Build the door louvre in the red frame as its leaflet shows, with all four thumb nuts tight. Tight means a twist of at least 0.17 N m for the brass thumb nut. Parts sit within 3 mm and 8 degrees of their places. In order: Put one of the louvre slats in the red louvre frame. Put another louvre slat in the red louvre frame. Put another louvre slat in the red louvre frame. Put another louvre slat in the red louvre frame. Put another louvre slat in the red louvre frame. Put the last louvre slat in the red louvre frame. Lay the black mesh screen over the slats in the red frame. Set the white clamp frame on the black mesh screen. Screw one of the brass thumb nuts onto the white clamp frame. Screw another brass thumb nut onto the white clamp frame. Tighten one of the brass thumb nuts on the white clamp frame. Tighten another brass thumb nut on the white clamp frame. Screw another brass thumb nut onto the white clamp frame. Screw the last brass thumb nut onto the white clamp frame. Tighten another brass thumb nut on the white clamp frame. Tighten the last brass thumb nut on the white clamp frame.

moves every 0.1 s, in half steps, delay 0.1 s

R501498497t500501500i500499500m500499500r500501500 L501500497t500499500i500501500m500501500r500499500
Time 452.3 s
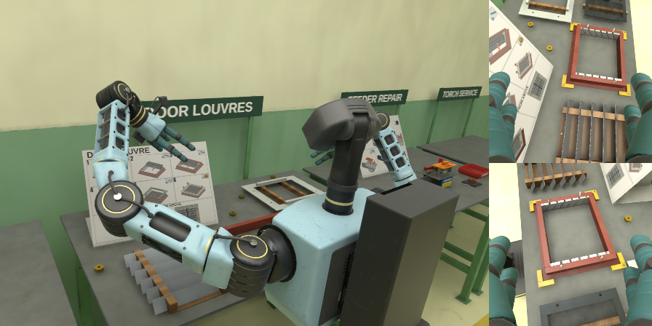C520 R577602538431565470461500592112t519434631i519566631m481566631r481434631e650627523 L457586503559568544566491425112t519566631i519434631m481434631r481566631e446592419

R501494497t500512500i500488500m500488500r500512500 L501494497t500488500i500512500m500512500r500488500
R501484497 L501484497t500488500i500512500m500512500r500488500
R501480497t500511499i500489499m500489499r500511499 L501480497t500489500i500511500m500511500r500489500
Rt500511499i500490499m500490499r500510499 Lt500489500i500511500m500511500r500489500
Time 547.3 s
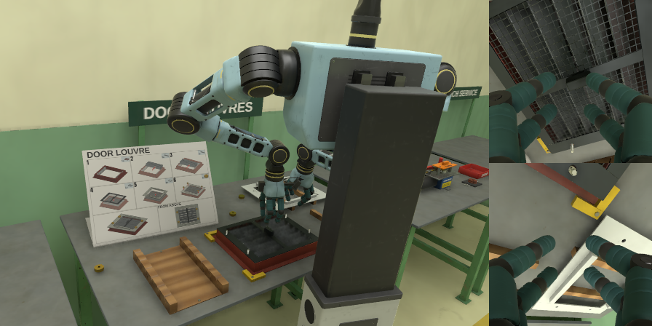C520 R566647573498597524418485555028t519478631i519522631m481522631r481478631e613592499 L541646529502600500523499403028t519522631i519478631m481478631r481522632e472563509

R586502633469588511500 L626506596e624524567
R583500629471586510500 L624506593e626518556
R575500616472578509500 L611506585e620512543
R564498599477568508500 L596504573e608506532
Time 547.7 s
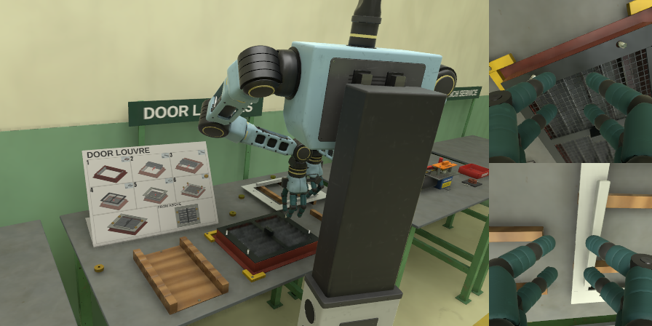C520 R579648593500600508453494588028t519478631i519522631m481522631r481478631e608588518 L561647544502600500523499403028t519522631i519478631m481478631r481522632e492567519

R549498573483552507500 L571502553e584502521
R533496550489536505500 L550502536503500498500e557500513
R519496528 L527500518
R508496512498510501500
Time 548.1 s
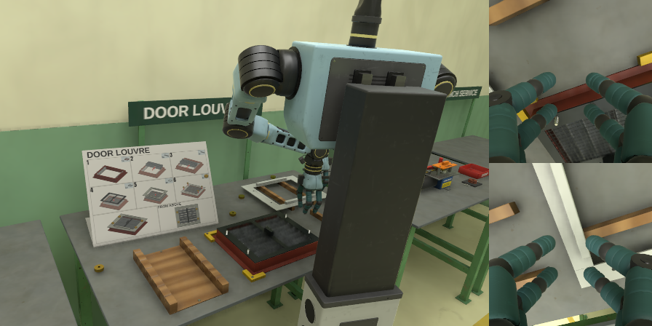C520 R586648603497600499475500597028t519478631i519522631m481522631r481478631e608583530 L571648551502600500523499403028t519522631i519478631m481478631r481522632e503567521

hold
hold
hold
hold
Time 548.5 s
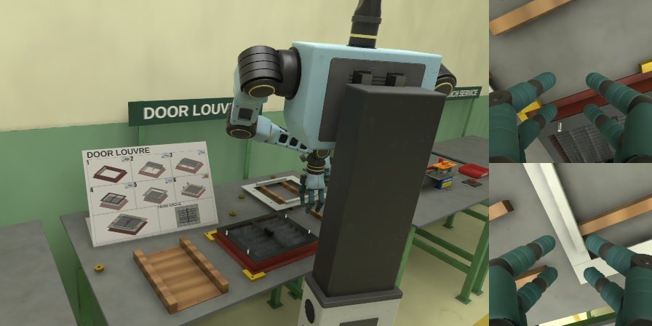C520 R586648604498600499477500597028t519478631i519522631m481522631r481478631e608583531 L571647551503600501523500403028t519522631i519478631m481478631r481522632e504567521

L499500498
hold
R498498497 L496502498
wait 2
R499498496
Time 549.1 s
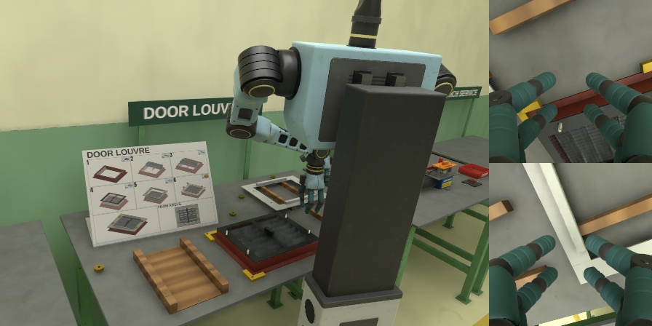C520 R586648604498600499477500597028t519478631i519522631m481522631r481478631e608583531 L571648551503600501523500403028t519522631i519478631m481478631r481522632e503567521

hold
L501498497
hold
B502497504
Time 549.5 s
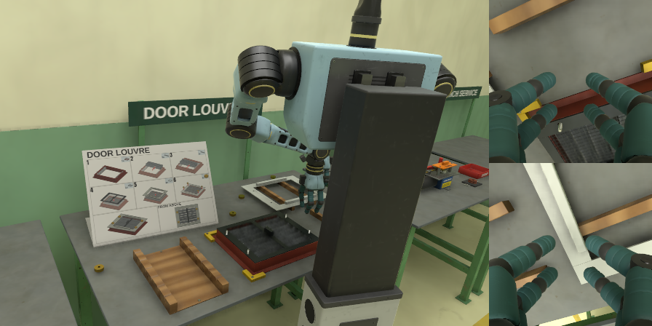C520 R586648604498600499477500597028t519478631i519522631m481522631r481478631e608583531 L571648551503600501523500403028t519522631i519478631m481478631r481522632e503567521

B509489516
B519479532
B528469547
B535461559
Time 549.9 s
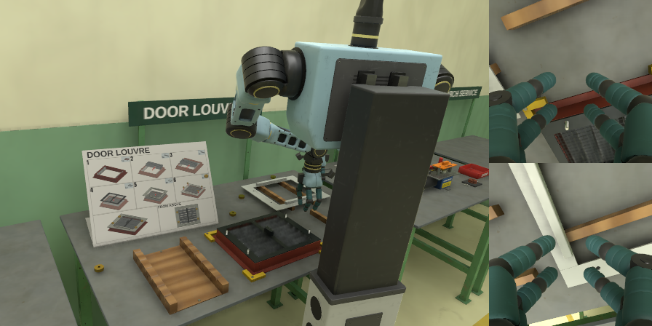C520 R578648615498600499467500594028t519478631i519522631m481522631r481478631e608583543 L569647561503600501533500406028t519522631i519478631m481478631r481522632e505567524

B540456567
B542454570
B540456567
B536461560
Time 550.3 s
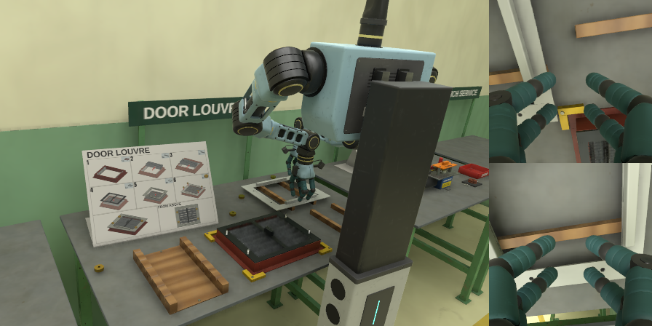C520 R562649636498600498449501586028t519478631i519522631m481522631r481478631e605583570 L563648582502600501551500414028t519522631i519478631m481478631r481522632e508567532

B529469549
B519478534
B509489516
hold
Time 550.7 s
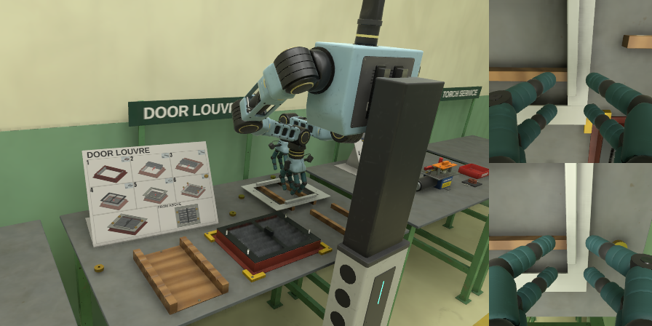C520 R553649644498600498442501581028t519478631i519522631m481522631r481478631e601583583 L559648590503600501558500419028t519522631i519478631m481478631r481522632e508567535

hold
hold
hold
hold
